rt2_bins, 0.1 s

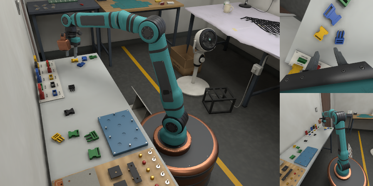R 294 -715 923, 17 6 -98, -43 90 -2, 47. Base. Camera 1007 482 1632, -61 -51 -60, -66 75 4

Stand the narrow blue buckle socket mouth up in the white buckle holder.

0 116 130 123 112 147 149 145 128 128 128
